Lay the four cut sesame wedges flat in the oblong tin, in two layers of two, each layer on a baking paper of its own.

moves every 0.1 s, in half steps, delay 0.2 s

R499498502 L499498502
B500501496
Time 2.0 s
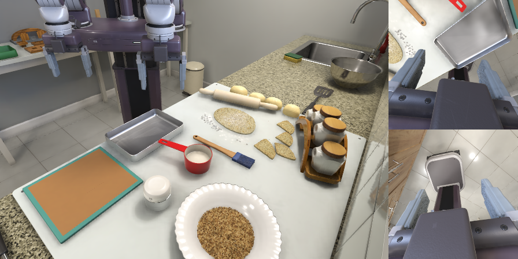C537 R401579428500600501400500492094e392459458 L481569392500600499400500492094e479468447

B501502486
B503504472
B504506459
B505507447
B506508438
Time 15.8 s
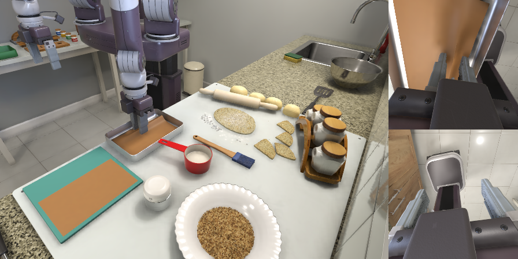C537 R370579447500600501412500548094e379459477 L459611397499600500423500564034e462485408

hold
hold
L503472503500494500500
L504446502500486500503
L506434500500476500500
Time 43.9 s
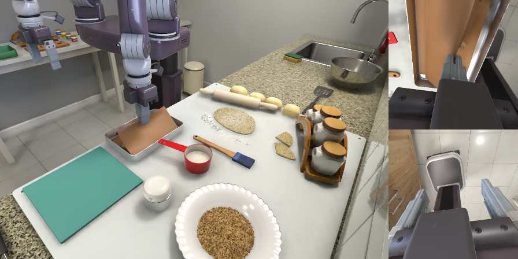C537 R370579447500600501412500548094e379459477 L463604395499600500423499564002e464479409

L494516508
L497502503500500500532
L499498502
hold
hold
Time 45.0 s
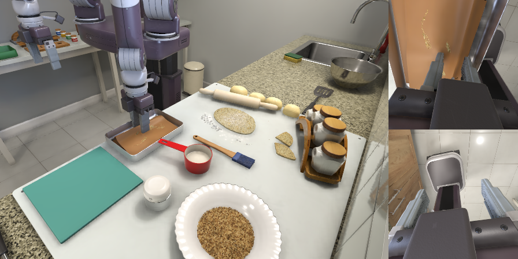C537 R370579447500600501412500548094e379459477 L460607397499600500422499563034e463481409

L529422503500466500500
L551440502500462500500
L574462500501460498500
L586482501501460498500
L589494500500460500503
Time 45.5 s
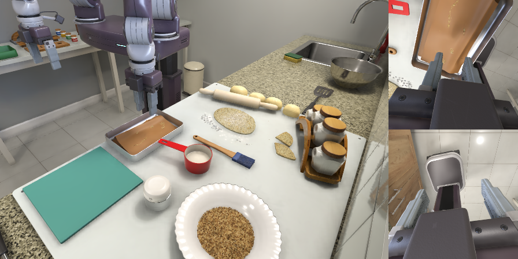C537 R370579447500600501412500548094e379459477 L471591397499600499407500537037e472467418

L590500503500460500500
L590502503501460498500
L590502503501460498500
L590502503501460498503
L590502503501460498500
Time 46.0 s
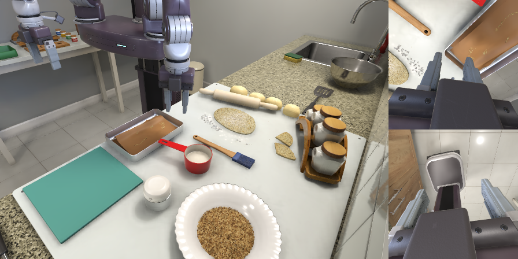C537 R370579447500600501412500548094e379459477 L495591397499600499400499502040e488468420

L591502501501460498500
L589502500501462498500
L588502502501462498503
L590502503499460497500
L590502503500460496500
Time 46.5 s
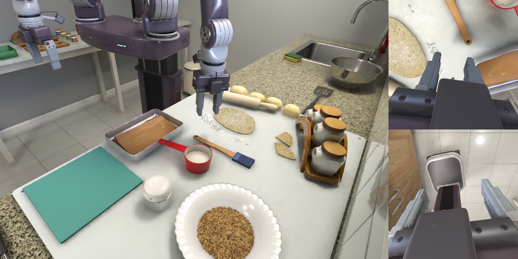C537 R371579447500600501412500548094e379459477 L519592396498600500406498466046e502472421

L591502501502460496500
L589502500501460498503
L588502502501462498500
L590502503501462498500
L591502501499460497500
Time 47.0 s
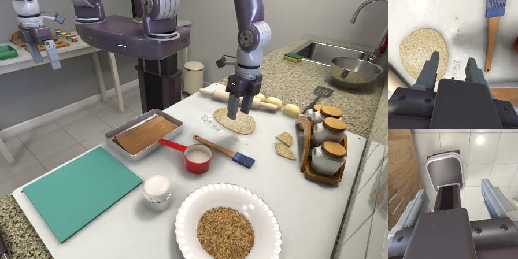C537 R371579447500600501412500548094e379459477 L545593396499600500426499432049e515478423

L588502502499460497500
L588502502501460498500
L586502501501462498503
L577502502499466497500
L562502502499472497500
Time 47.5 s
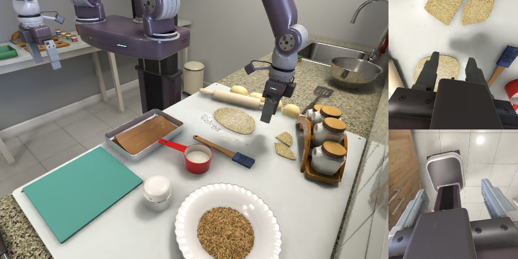C537 R371579447500600501412500548094e379459477 L567594396500600500452500412052e527487425

L534500501500484500500
L513498501
hold
L497498501499500497500
L497498501
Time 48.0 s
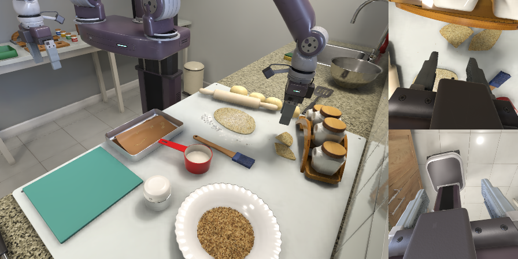C537 R371579447500600501412500548094e379459477 L576594396499600500464500407052e531492426

hold
hold
L495526502500500500493
L490554502500500500486
L488568502
